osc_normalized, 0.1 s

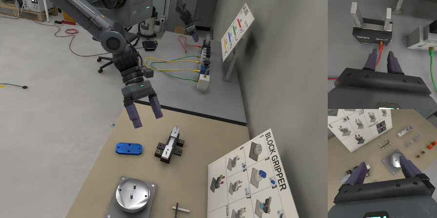R 415 -508 1081, 64 -31 -70, -26 -95 18, 94. L 209 742 924, 60 12 -79, 18 -98 -1, 31. Base. Camera 633 -1005 1556, -26 74 -62, 90 42 13

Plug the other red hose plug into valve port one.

[0.000, 0.000, 0.000, 0.000, 0.000, 0.000, -1.00, -0.046, -0.022, 0.006, 0.004, 0.003, -0.156, 0.12, 0.000, 0.000, 0.000]
